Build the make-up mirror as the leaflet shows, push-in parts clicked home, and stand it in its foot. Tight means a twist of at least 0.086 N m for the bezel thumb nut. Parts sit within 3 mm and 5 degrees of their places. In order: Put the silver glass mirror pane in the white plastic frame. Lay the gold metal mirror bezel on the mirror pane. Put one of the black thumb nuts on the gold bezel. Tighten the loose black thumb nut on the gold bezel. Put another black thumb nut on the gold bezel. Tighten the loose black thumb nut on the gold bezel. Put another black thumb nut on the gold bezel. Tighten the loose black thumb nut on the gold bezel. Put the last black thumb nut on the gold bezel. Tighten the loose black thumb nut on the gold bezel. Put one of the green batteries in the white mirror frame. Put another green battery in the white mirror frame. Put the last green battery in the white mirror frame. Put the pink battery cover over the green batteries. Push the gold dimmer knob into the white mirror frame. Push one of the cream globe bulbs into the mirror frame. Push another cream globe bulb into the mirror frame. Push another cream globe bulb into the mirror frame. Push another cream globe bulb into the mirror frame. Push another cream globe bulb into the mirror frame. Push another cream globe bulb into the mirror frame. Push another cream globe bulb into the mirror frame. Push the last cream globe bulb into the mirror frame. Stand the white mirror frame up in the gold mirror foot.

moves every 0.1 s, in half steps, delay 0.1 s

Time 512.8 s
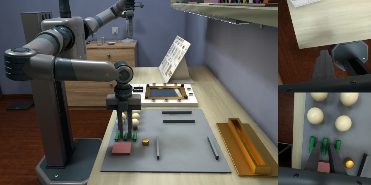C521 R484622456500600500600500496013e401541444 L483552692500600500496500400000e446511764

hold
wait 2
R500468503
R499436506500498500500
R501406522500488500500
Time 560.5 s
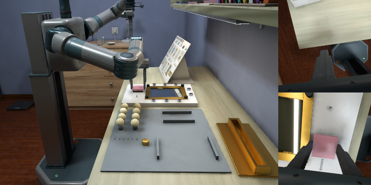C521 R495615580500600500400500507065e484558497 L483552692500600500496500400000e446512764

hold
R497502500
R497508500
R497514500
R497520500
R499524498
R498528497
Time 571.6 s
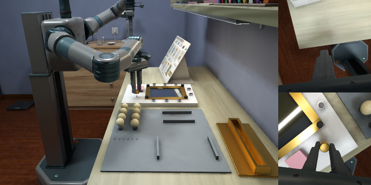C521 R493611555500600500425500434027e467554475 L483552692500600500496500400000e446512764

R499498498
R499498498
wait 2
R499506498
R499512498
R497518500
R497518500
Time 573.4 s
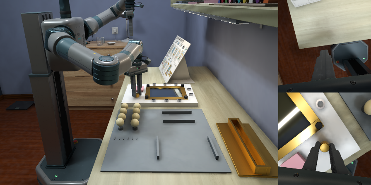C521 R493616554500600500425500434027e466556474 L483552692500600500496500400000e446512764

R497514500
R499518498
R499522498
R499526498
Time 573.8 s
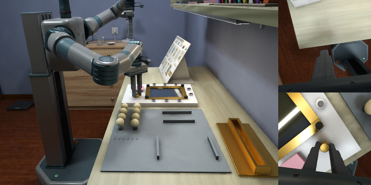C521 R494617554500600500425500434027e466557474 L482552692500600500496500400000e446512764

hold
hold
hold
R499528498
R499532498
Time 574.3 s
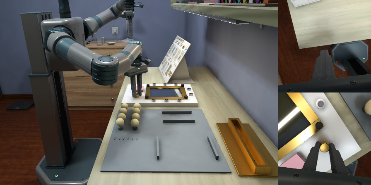C521 R494617554500600500425500434027e466557474 L482552692500600500496500400000e446512764

R497534500
R497532500
R497530500
R497530500
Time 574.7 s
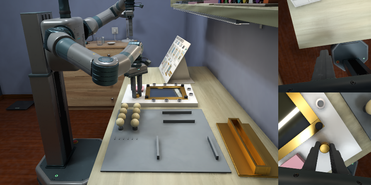C521 R494618554500600500425500434028e466558475 L482552692500600500496500400000e446512764

R497532500
R497534500
R497536500
hold
hold
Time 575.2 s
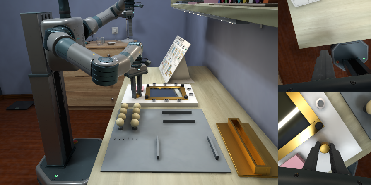C521 R494618554500600500425500434027e466558475 L482552692500600500496500400000e446512764

hold
R499502498
R499504498
hold
R497506500500500500512
hold
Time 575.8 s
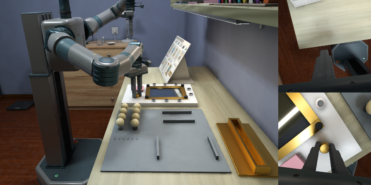C521 R494618554500600500425500434027e466558475 L483552692500600500496500400000e446512764

hold
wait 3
R497492500
R497478500
R498466501
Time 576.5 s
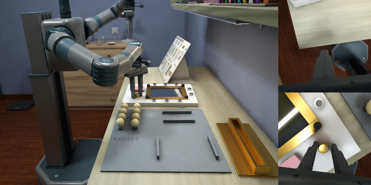C521 R493618554500600500425500434039e466558474 L483552692500600500496500400000e446512764

R497462500
R497474500
hold
hold
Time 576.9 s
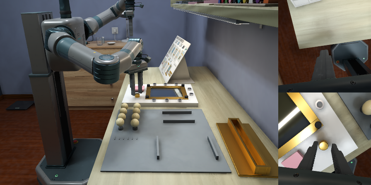C521 R493613554500600500425500434039e466555475 L483552692500600500496500400000e446512764

R499498498500500500461
hold
hold
hold
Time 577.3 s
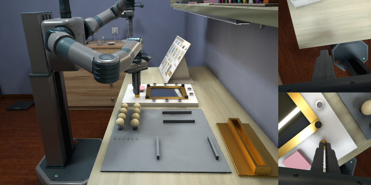C521 R493613554500600500425500434000e467555475 L483552692500600500496500400000e446512764

hold
R500504500
R500508500
R498512501
R497512500
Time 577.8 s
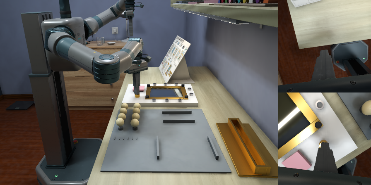C521 R494614554500600500425500434000e467555475 L483552692500600500496500400000e446512764

hold
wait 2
R497510500
R497514500
R497520500
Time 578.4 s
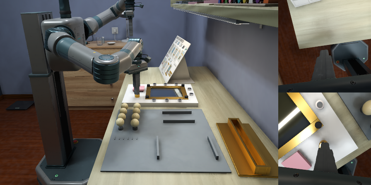C521 R494614554500600500425500434000e466555475 L483552692500600500496500400000e446512764

R497526500
R497532500
R496536498
R496536498
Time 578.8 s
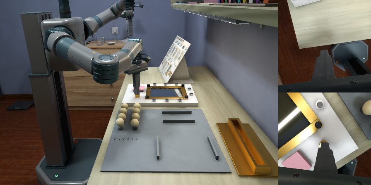C521 R494614554501600500425500434000e466556475 L482552692500600500496500400000e446512764

R497538500
hold
R497540500
hold
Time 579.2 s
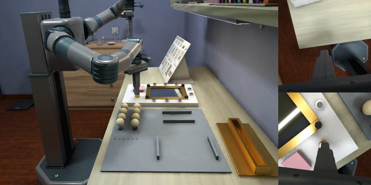C521 R494614554501600500425500434000e466556475 L482552692500600500496500400000e446512764

hold
R499504498
R497506500
hold
hold
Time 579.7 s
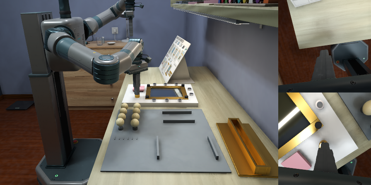C521 R494614554499600500425499434000e467556475 L483552692500600500496500400000e446512764

hold
R497506500
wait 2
R498478494
R497454482500500500540
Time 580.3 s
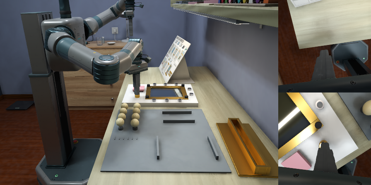C521 R494614554500600500425500434000e466556475 L483552692500600500496500400000e446512764

R499442448500500500540
R499450413500500500538
R500470384
R501486369
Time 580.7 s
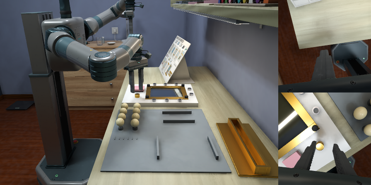C521 R494607548500600500425500434047e462551470 L483552692500600500496500400000e446512764

R500496364
R500500367
R499506390
R501514419
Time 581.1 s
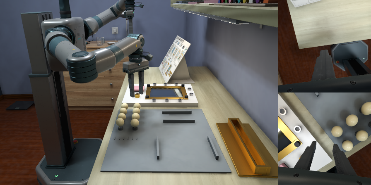C521 R494605526499600500425500434047e445548458 L483552692500600500496500400000e446512764

R499514453
hold
hold
hold
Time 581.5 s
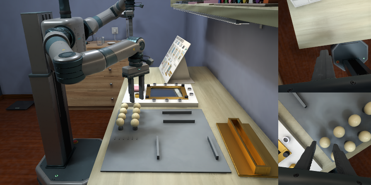C521 R495607516499600500425500434047e437548454 L483552692500600500496500400000e446512764

hold
hold
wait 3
R498518501500500500497
R497536502
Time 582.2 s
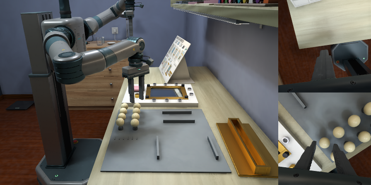C521 R495608516500600500425499434047e437548454 L483552692500600500496500400000e446512764

R497552502
R498550501
R498536501
hold
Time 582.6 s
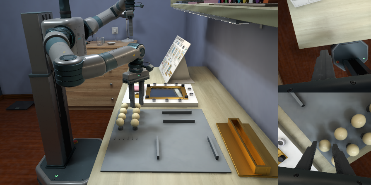C521 R495615516499600500425499434044e437550454 L483552692500600500496500400000e446512764

hold
hold
hold
R499498498502500499481
hold
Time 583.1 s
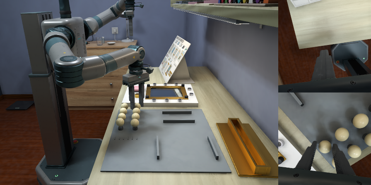C521 R494617516499600500425499434044e437551454 L483552692500600500496500400000e446512764

hold
hold
hold
hold
R498468501e504482499
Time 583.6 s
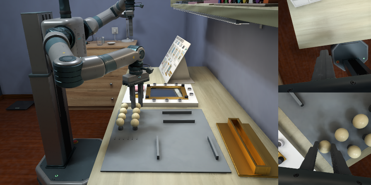C521 R495617516500600500425500434034e436551454 L483552692500600500496500400000e446512764

R501436504
R513406520
R526402541
R549426571
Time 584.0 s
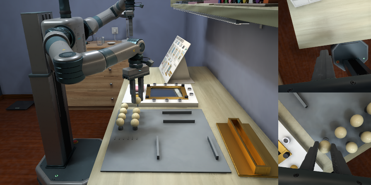C521 R496607517500600501425501434034e437548454 L482552692500600500496500400000e446512764

R567458595
R577484612
R582494618
R582498618
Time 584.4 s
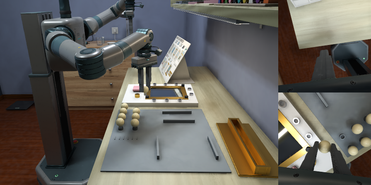C521 R506600533499600500425500434034e454547463 L483552692500600500496500400000e446512764

R582498618e610500602
R582498618
R584498620
R582498618
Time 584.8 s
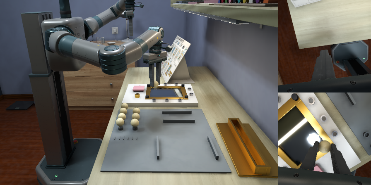C521 R520600552499600500425499434034e473547480 L483552692500600500496500400000e446512764

R582498618
R582498618
R582498618
R584498617
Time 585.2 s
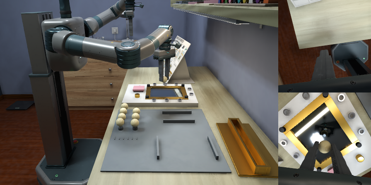C521 R534600572499600500425499434034e487547499 L483552692500600500496500400000e446512764

R584500617
R583504616
R579510611
R561528584
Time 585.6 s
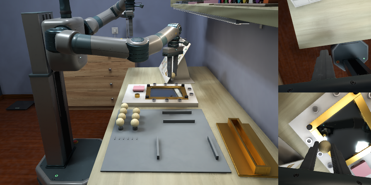C521 R548600591499600500425499434034e496546521 L483552692500600500496500400000e446512764

R540544553
R519540521e505512534
R506524505500500497500e502508516
Re501498504
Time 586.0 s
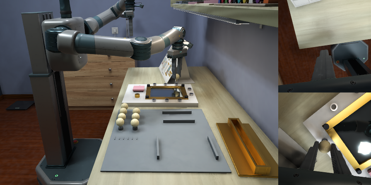C521 R555607601499600500425499434034e499547536 L483552692500600500496500400000e446511764

hold
hold
hold
R496502498
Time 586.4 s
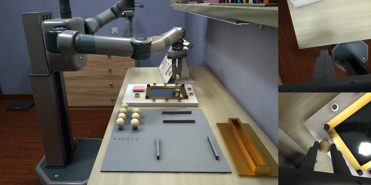C521 R555607601500600500425500434034e499547536 L483552693500600500496500400000e446512764

R495508496
R493514498
R496518498
R496520498
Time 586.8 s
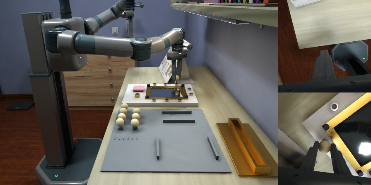C521 R554609601500600500425500434034e499548536 L483552692500600500496500400000e446512764

R499520498
hold
R499506498
hold
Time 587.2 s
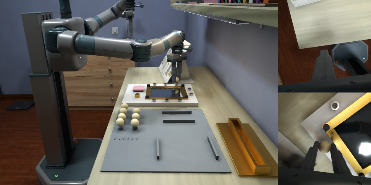C521 R554612601500600500425500434034e499550536 L483552692500600500496500400000e446512764

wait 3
R498498497
hold
hold
R499500496
R499506496
R498512497
R498516497
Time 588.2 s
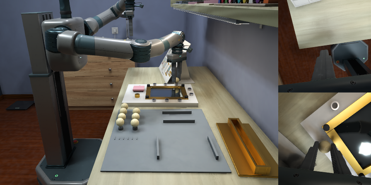C521 R554612601500600500425500434034e499550535 L483552692500600500496500400000e446512764

R498522497
R499528496
R499532496
hold
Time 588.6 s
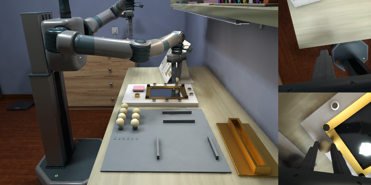C521 R554612601500600500425501434034e499550536 L482552692500600500496500400000e446512764

hold
hold
R499532496
R499538496
R499542496
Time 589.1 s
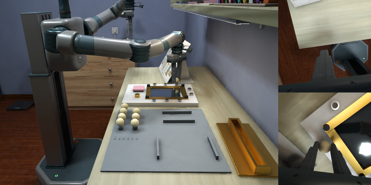C521 R554612601500600500425500434034e499551536 L482552692500600500496500400000e446512764

R499544496
hold
R499546496
hold
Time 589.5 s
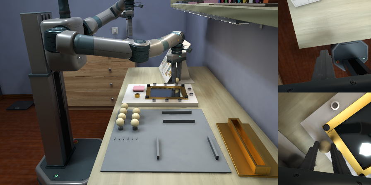C521 R554613601501600500425501434034e499551536 L482552692501600500496500400000e446512764

hold
R499546496
hold
R499546496
hold
R499546496
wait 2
R500508497
R499512496
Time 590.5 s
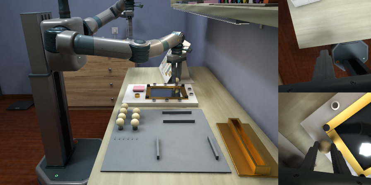C521 R554613601501600500425501434034e499551536 L482552692501600500496500400000e446512764

R499514496
R498514497498500501513
hold
R498510497
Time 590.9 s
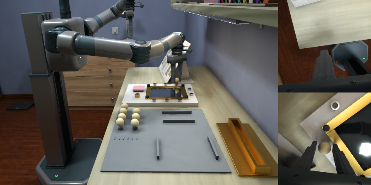C521 R554615600500600500425500434047e499551536 L483552692500600500496500400000e446512764

hold
hold
hold
hold
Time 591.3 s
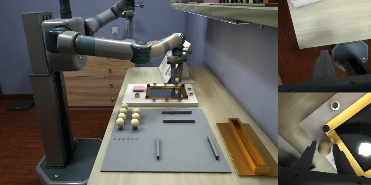C521 R554615600500600499425500434047e499552536 L483552692500600500496500400000e446512764

hold
R497500500
hold
R496500501
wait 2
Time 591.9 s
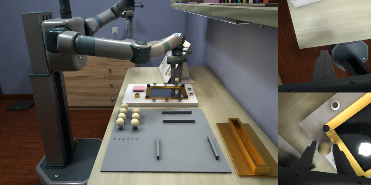C521 R554615600500600499425499434047e499552536 L483552692500600500496500400000e446512764

hold
R498470497
R494440495
R479416476
R458416454
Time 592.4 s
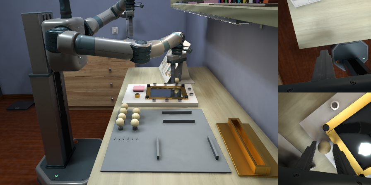C521 R554612600500600499425499434047e499550536 L483552692500600500496500400000e446512764

R434440427
R417468407
R407490397e459508373
R402498394501500502500e453510375
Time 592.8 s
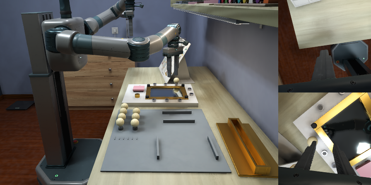C521 R546601591501600499425500434047e497546522 L483552692500600500496500400000e446512764

R402498394e444506374
R402500394
R402500394
R400502395
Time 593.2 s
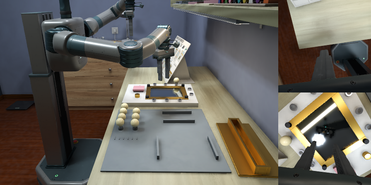C521 R531600574501600500425501434047e488547501 L483552692500600500496500400000e446512764

R402502394
R402502394
R403500395
R403500395
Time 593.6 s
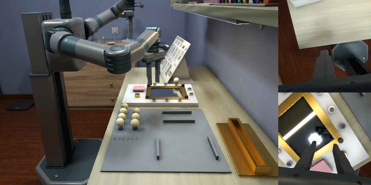C521 R515601557501600500425501434047e475549483 L483552692500600500496500400000e446512764

R403500395
R402500394
R403500395
R403502395
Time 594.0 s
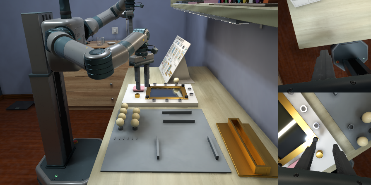C521 R500601540501600500425501434047e459548466 L483552692500600500496500400000e446512764

R403504398
R408510402
R428526424
R453540451
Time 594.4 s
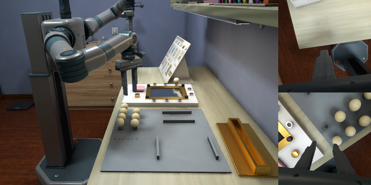C521 R485601523501600500425501434047e436546453 L483552692500600500496500400000e446512764

R476536478
R491522492
hold
hold
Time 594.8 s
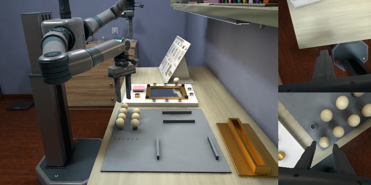C521 R479607516500600500425500434047e427546449 L483552692500600500496500400000e446512764

R497498500
hold
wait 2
R501498502
hold
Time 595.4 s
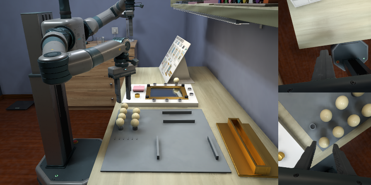C521 R479607516500600500425500434047e426546449 L483552692500600500496500400000e446512764

hold
hold
hold
R498516501500500500497e500496500
R498536501e497506500
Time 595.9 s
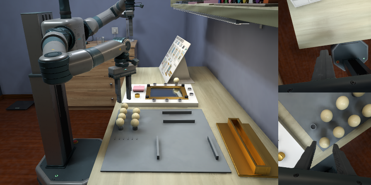C521 R479607516500600500425500434047e427546450 L483552692500600500496500400000e446512764

R498550501e498512501
R498554501e497518500
R498538501
R500518500
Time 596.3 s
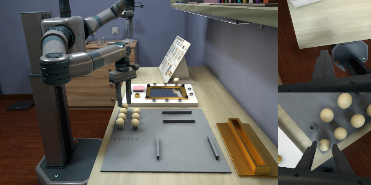C521 R479614517500600500425500434044e427548450 L483552692500600500496500400000e446511764

hold
hold
R497498500500502500481
hold
